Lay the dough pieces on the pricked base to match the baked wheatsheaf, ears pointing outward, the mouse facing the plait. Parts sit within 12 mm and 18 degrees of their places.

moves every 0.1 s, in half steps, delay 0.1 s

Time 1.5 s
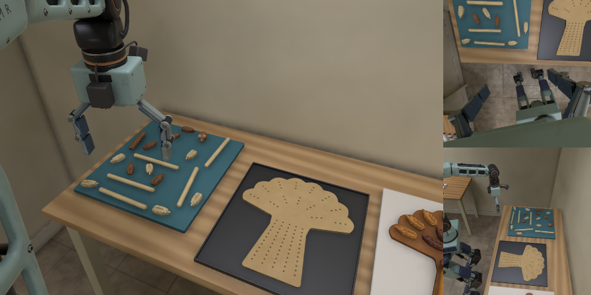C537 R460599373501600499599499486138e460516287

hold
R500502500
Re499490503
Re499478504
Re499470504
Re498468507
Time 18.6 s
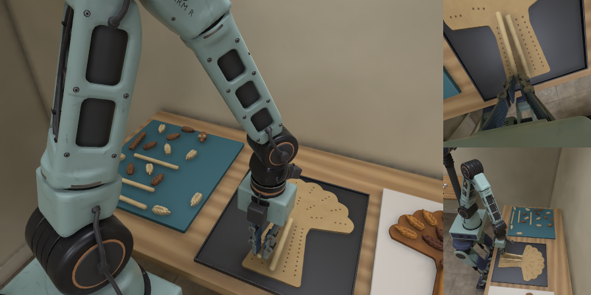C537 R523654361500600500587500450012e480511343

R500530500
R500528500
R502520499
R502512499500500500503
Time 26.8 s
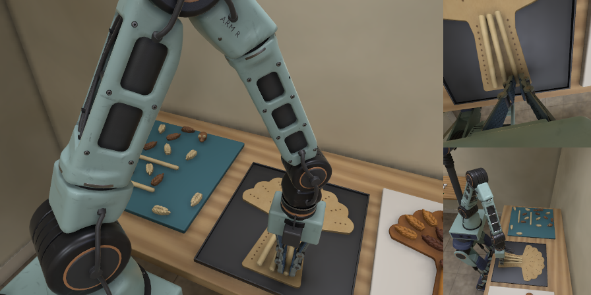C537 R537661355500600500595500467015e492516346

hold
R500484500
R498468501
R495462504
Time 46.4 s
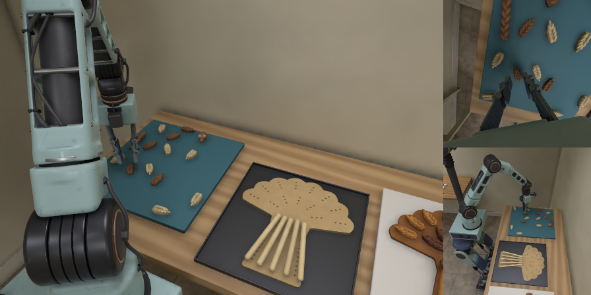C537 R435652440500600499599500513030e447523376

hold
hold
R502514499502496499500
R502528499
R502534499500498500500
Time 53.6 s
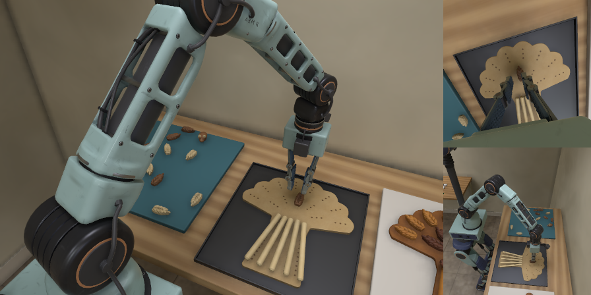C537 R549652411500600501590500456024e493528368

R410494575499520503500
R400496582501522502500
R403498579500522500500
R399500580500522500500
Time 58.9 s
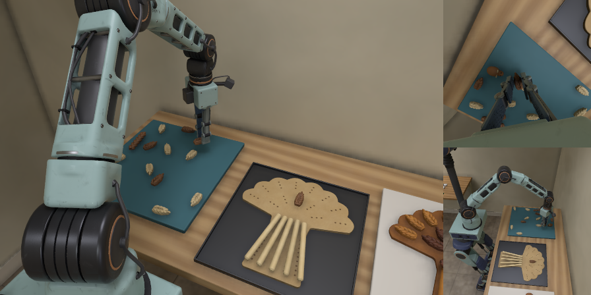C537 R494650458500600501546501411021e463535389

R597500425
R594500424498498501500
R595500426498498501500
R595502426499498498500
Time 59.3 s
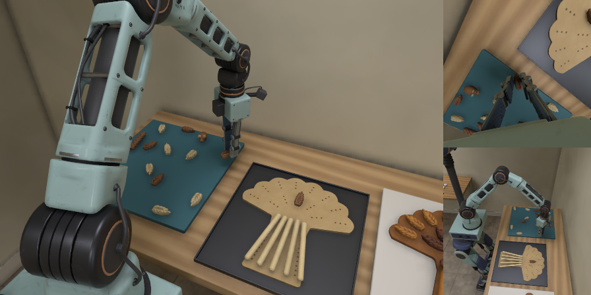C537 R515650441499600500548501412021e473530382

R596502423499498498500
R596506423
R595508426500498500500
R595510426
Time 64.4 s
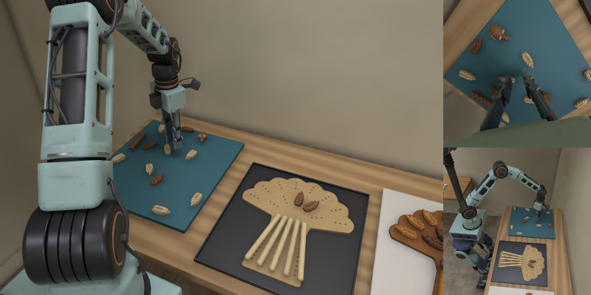C537 R461652462500600500563499422029e448536389

R432500537
R461500522501498502500
R483500512
R493500505
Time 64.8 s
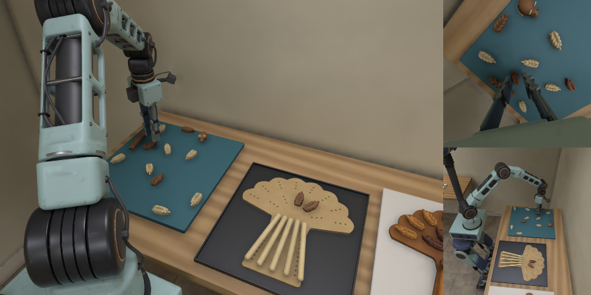C537 R448652469500600499564499423029e444540392

hold
hold
hold
hold
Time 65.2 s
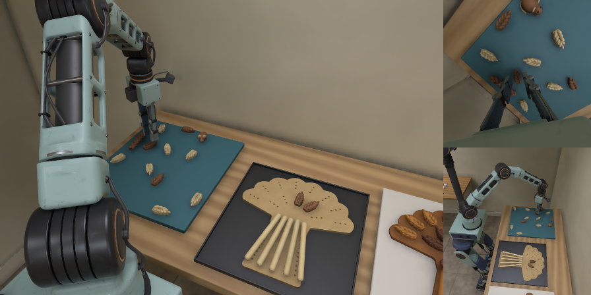C537 R447652469500600500564500423029e444540392

R500514500
R498528501500498500500
R496536501
R499532503
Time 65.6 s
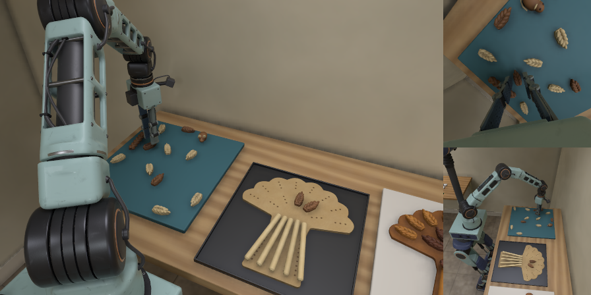C537 R447657470500600500565500424029e443542394

R500520500
R500512500
hold
hold
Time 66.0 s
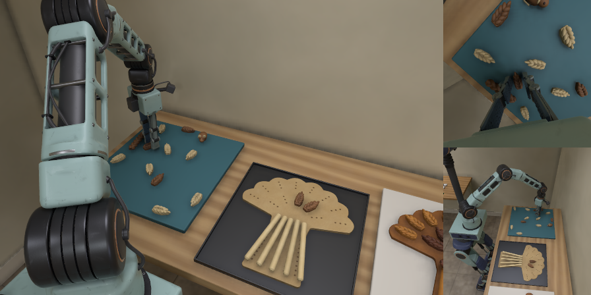C537 R447660470500600500565500424029e443544395

hold
R500500500500500500491
hold
hold
hold
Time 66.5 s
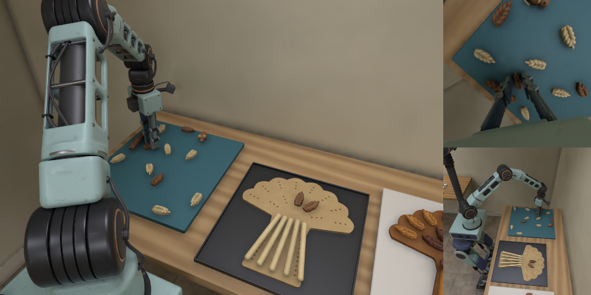C537 R447660470500600500565500424021e443544395

R500496500
R500484500
R502470499
R507462495
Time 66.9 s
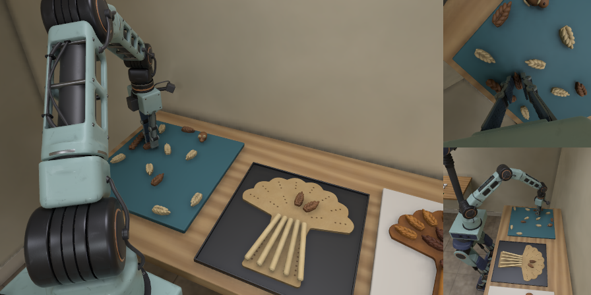C537 R447658470500600500565500424021e444542394

R514462491500498500500
R535472479500492500500
R558486467500484500500
R583494453500478500500
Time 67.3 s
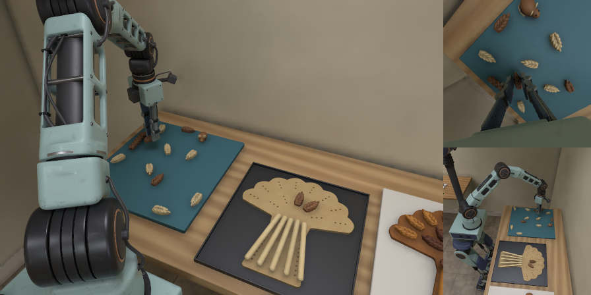C537 R452651466500600500568500427021e448536390

R600496441500472500500e544462469
R605498437500468500500e550464467
R605500437499466498500
R609500436499464498500
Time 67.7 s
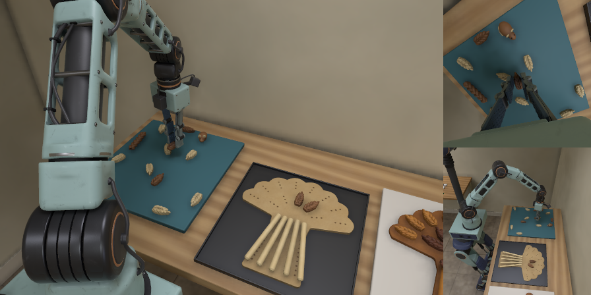C537 R474650454500600501583501444021e459528383

R607500437499464498500
R607500437500466500500
R605500437498466501500
R607502437497466499500
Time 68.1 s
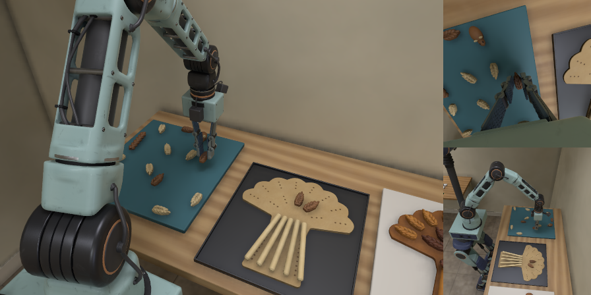C537 R497650439499600501594501467021e472524375

R607506437499466498500
R607508437499464498500
R606510439499466498500
R606510439499468498500
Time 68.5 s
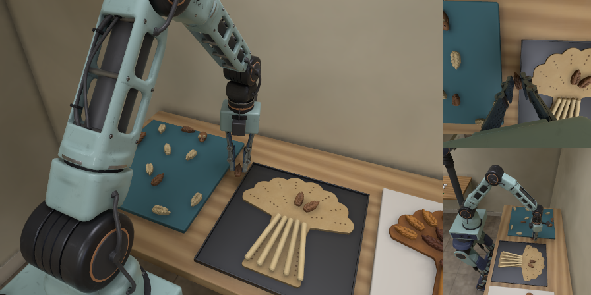C537 R520652425500600500600500493021e485524369

R604510440499468498500
R589508447500474500500
R566504459500482500500
R539500478499488498500
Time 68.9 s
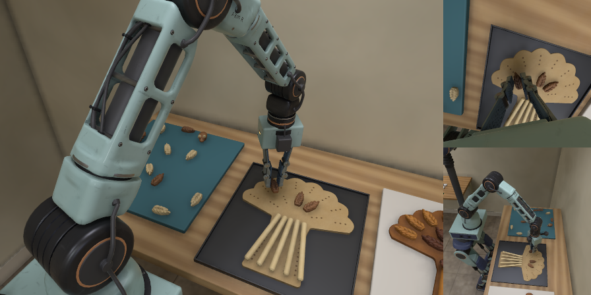C537 R541654413499600500599501514021e496526364

R518500490
hold
R502500499
hold
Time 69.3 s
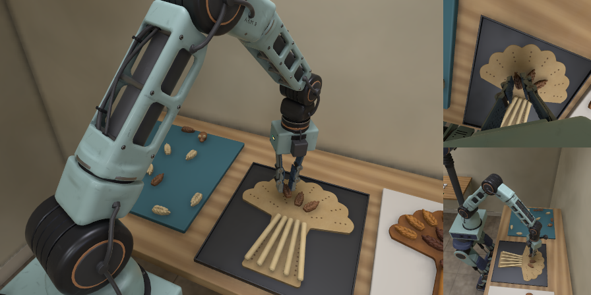C537 R544654410500600500598500518021e497527364

hold
hold
R500512500
R501526502
R501532502
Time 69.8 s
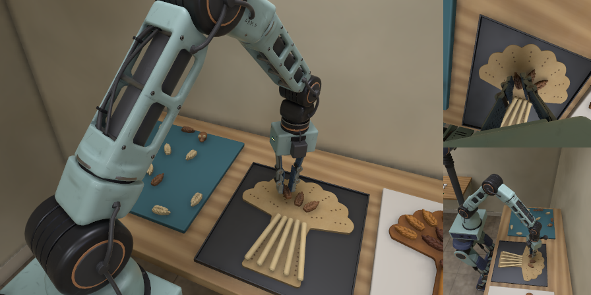C537 R545656410500600500598500518021e498528365

R501528502
R500520500502500499500
R502510499502500499503
R502504499
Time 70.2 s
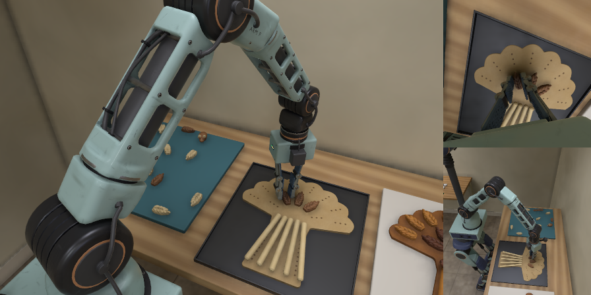C537 R545661411500600500598500518023e499530366

hold
hold
hold
R500486500
R498470501
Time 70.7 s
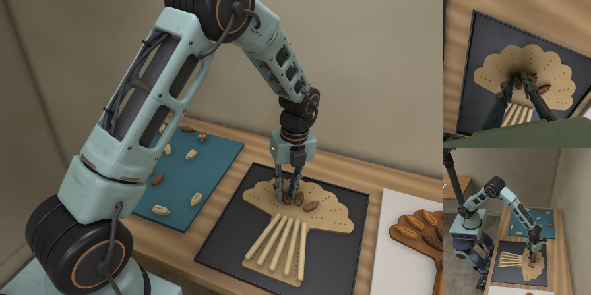C537 R545661411500600500598500518024e499529366

R495460504
R488460513500498500506
R472470533500492500500
R453482553498484501500
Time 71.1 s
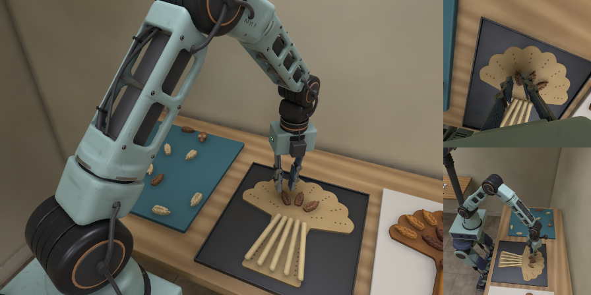C537 R543653413500600500598500519028e495526364

R433490575498476501500
R420494590500470500500
R415496596500466500500
R413498597500464500500
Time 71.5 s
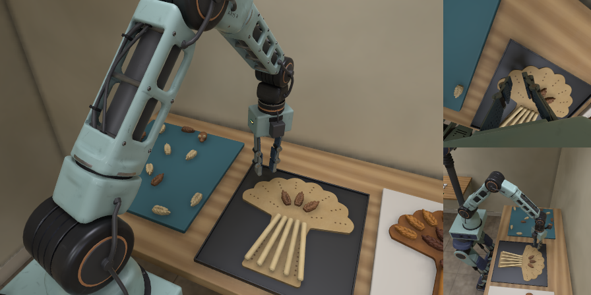C537 R528650430500600500592500538030e489528372

R415500596500464500500e471526549
R417500595503466501500e471530549
R411502597503464501500
R415502596500464500500
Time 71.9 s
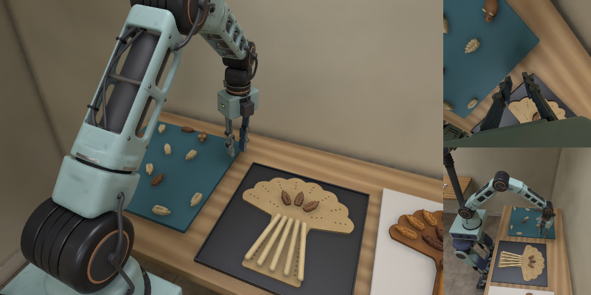C537 R509650452500600500579500562030e483535383

R415504596500464500500
R414506598503466501500
R412506599503466501500
R416506593502468499500
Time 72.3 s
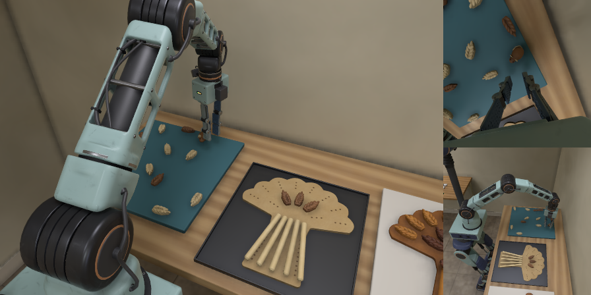C537 R491651473500600499559501580030e477548396

R430506578502474499500
R449502559503482501500
R471500538503488501500
R487500517
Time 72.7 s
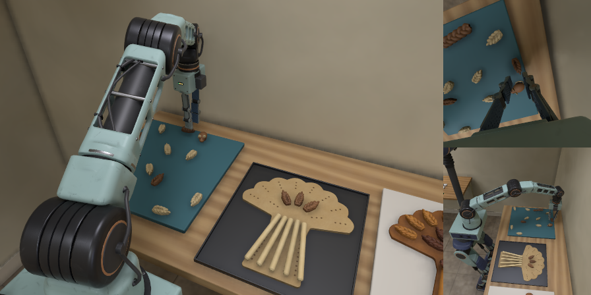C537 R477652489500600499544501590030e470562404

R496498506
R499498503
hold
hold
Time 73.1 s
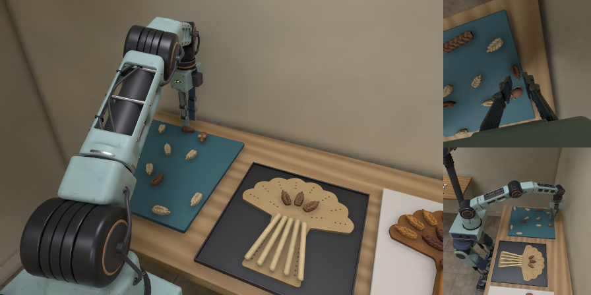C537 R476652490500600500543500590030e470563405

hold
hold
R504504499500490500500
R506510498500482500500
R504518499500486500500
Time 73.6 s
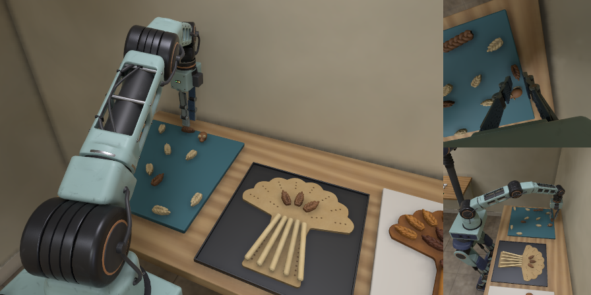C537 R476653490500600500538500592030e471563405

R502524499
R500528500500498500500
R502530499
R501522502
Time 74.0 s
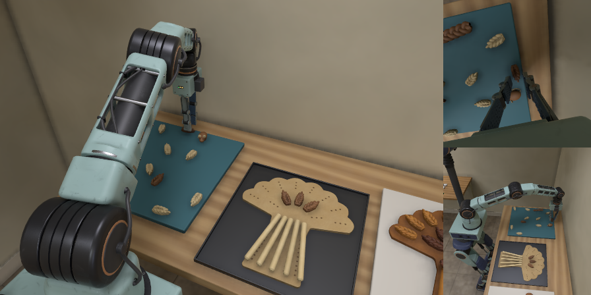C537 R477658490500600500534501594030e471565406

R501512502
R500504500
hold
hold
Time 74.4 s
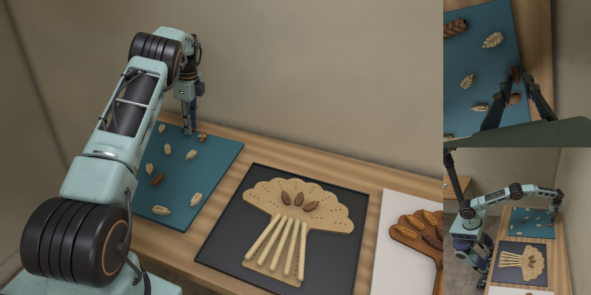C537 R477661490500600500534500594030e471566406

R500500500500500500491
hold
hold
hold
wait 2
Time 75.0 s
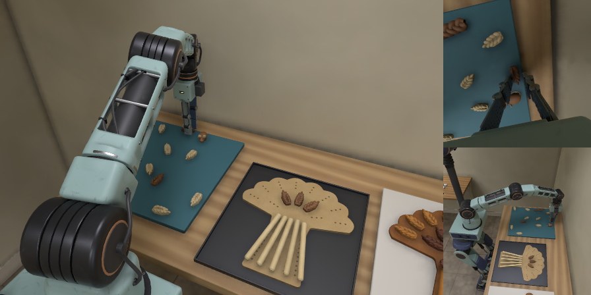C537 R477660490500600500534500594022e471566406

R500498500
R500484500
R500470500
R504460494
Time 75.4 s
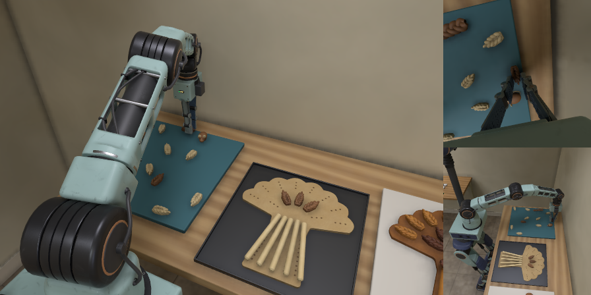C537 R477658490500600500534500594021e471564405

R512462487
R527472469500498500500
R546486450500496500500
R566492430500494500500
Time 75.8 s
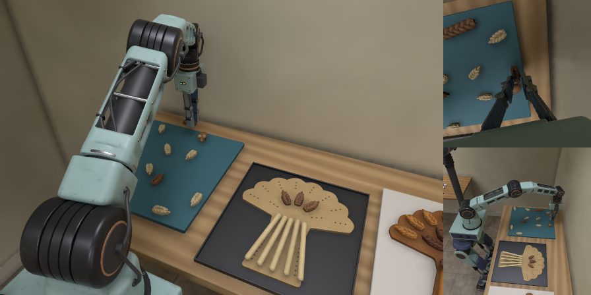C537 R481651485500600500533500594021e475554400

R582494414500492500500
R586496408500492500500
R586500408500494500500
R586500408497494499500
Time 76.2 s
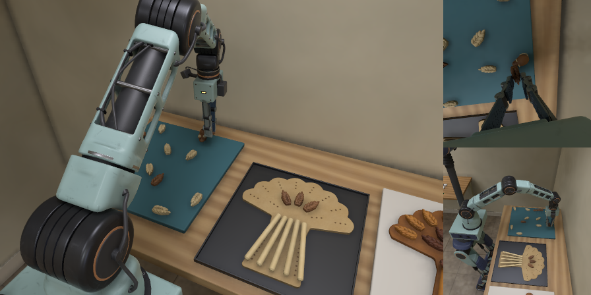C537 R499650466500600501528499596021e485540387

R587500405497492499500
R587500405498492501500
R587500405498492501500
R586500408499492498500
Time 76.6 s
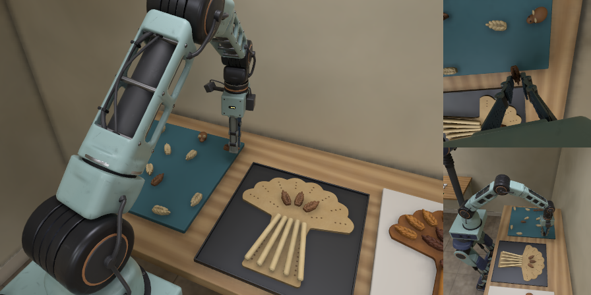C537 R518651445499600500522500597021e494532373

R587502410499492498500
R587504405497492499500
R587508405498492501500
R586508408500492500500
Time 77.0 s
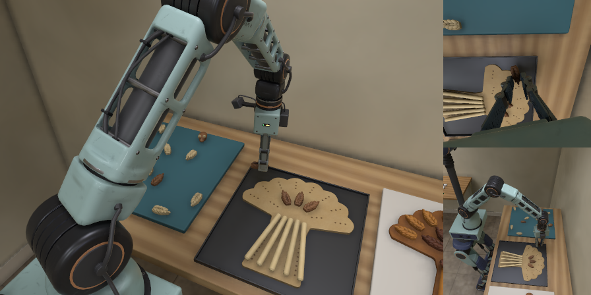C537 R536651424500600500516500599021e502529362

R586510408499494498500
R588510407499494498500
R583508411498494501500
R571504424498494501500
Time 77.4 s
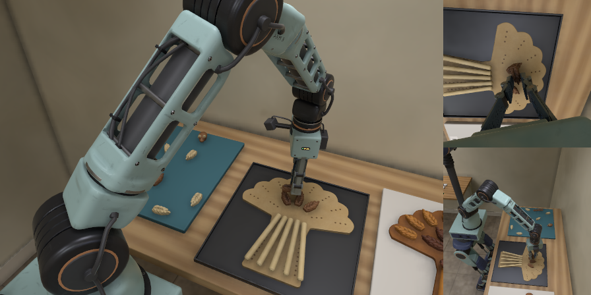C537 R555653404500600500511500599021e510529351

R552502443499496498500
R533502467
R516502486499498498500
hold
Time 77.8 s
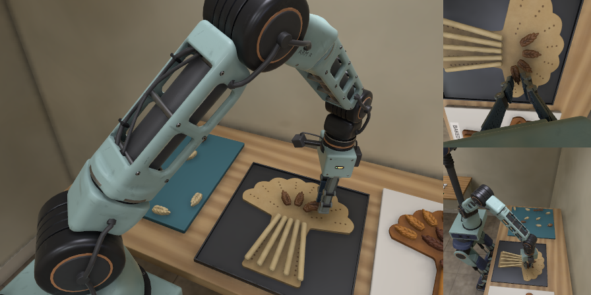C537 R565654393500600500508500600021e513530346

hold
hold
hold
hold
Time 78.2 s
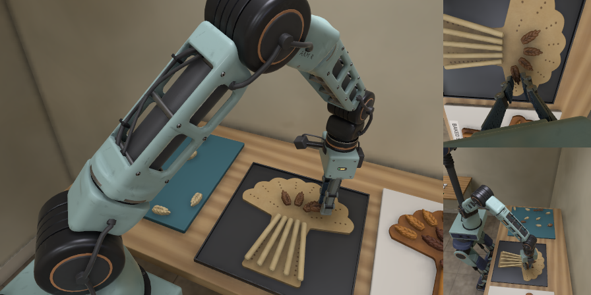C537 R566654393500600500508500600021e513530346

R497512497
R494524496
R495530498
R498528501
